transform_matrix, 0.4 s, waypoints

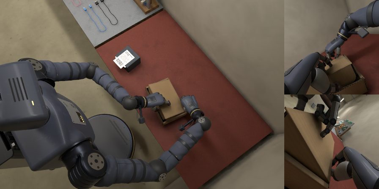R 602 -200 53, 21 30 -93, 16 93 33, 0, tips 15 40 124, 16 54 125, 7 44 68, -10 41 61, -22 40 55. L 480 -163 105, 27 -30 -91, -91 22 -34, 35, tips 15 -12 124, 15 -80 125, 6 -44 67, -10 -41 60, -21 -41 54. Base. Camera 263 -318 1115, 16 27 -95, 80 -60 -4
right matrix: -0.965 0.164 0.206 0.602 0.222 0.928 0.298 -0.200 -0.142 0.333 -0.932 0.053; gripper: 0.000; thumb: 0.015 0.040 0.124; index: 0.016 0.054 0.125; middle: 0.007 0.044 0.068; ring: -0.010 0.041 0.061; little: -0.022 0.040 0.055
left matrix: -0.301 -0.914 0.273 0.480 -0.929 0.216 -0.300 -0.163 0.216 -0.344 -0.914 0.105; gripper: 0.035; thumb: 0.015 -0.012 0.124; index: 0.015 -0.080 0.125; middle: 0.006 -0.044 0.067; ring: -0.010 -0.041 0.060; little: -0.021 -0.041 0.054
base: 0.000 0.000 0.000

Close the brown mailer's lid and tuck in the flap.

right matrix: -0.965 0.164 0.206 0.602 0.222 0.928 0.298 -0.201 -0.143 0.333 -0.932 0.053; thumb: 0.015 0.043 0.123; index: 0.016 0.050 0.124; middle: 0.007 0.043 0.069; ring: -0.011 0.041 0.062; little: -0.021 0.041 0.056
left matrix: -0.267 -0.954 0.135 0.466 -0.938 0.225 -0.265 -0.159 0.223 -0.197 -0.955 0.099; gripper: 0.029; thumb: 0.015 -0.015 0.124; index: 0.016 -0.078 0.125; middle: 0.006 -0.044 0.066; little: -0.021 -0.040 0.053
